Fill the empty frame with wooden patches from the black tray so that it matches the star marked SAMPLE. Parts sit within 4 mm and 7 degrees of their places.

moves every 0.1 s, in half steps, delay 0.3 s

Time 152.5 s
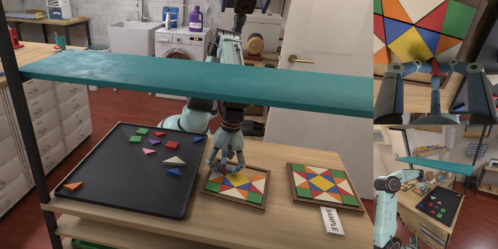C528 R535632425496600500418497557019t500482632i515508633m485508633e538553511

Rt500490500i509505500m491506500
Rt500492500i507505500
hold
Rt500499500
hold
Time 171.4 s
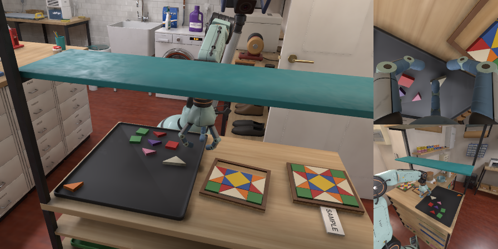C528 R512624451501600495486495401048t500468632i528516633m472516632e536540537

R408500589503458505500
R409500591504456502500
R409500591504456502500
R409500591504458502500
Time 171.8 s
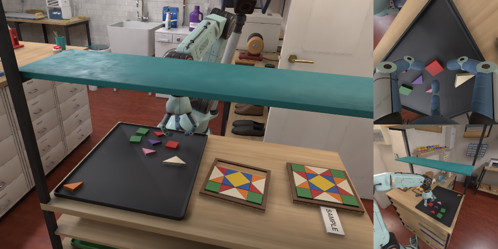C528 R493624471501600497518497402048t500468632i528516633m472516632e538538545

R417500581504462502500
R426500570502466503500
R442500557502472503500
R455500544504480502500
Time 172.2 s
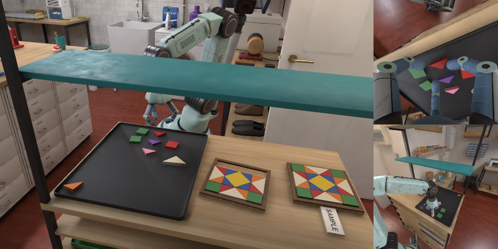C528 R474624491501600498548498412048t500468632i528516633m472516632e537538546

R470500527504488502500
R483502514502494503500
R494500506501496502500
hold
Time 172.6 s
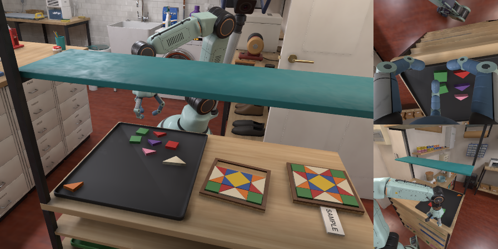C528 R463624502501600499564499423048t500468632i528516633m472516632e535538545

hold
hold
B498500503
B494498513
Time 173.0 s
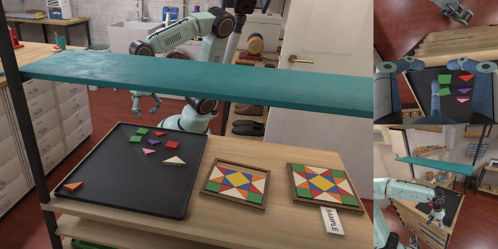C528 R462624504500600500566500424048t500468632i528516633m472516632e535538545

B488496527
B481494541
B476492553
B472490563
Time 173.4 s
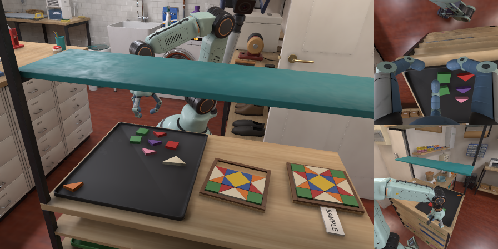C528 R462624502500600500568500427048t500468632i528516633m472516632e533538546

R497502499 B469489569
B467488572
B466488574
B468489570
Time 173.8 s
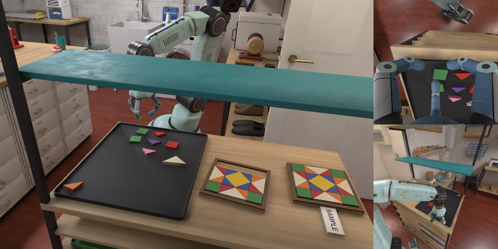C528 R462624496500600500580500440048t500468632i528516633m472516632e524538552

B471490566
B475491557
B479492547
B484495534
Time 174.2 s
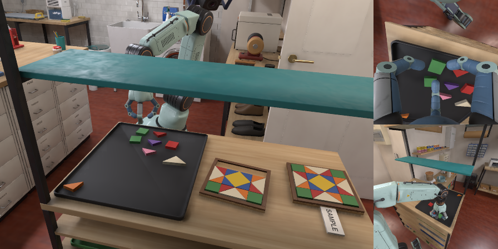C528 R462624489500600500591500459048t500468632i528516633m472516632e512538557

B491497521
hold
hold
hold
